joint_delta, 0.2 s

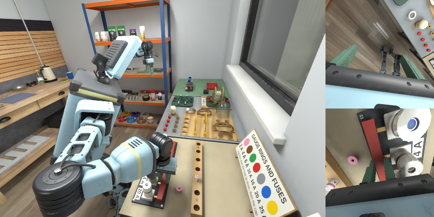R joints 100 110 -79 134 -90 79 -30, 280 -473 883, 1 2 -100, -81 58 0, 20. L joints 160 47 -103 93 -61 106 -133, 478 282 1157, 0 0 -100, 0 -100 0, 110. Torso joints 378. Base. Camera 147 -876 1461, 30 83 -47, 93 -37 -6

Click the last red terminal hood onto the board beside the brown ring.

R491493492500485493508480 B500500500
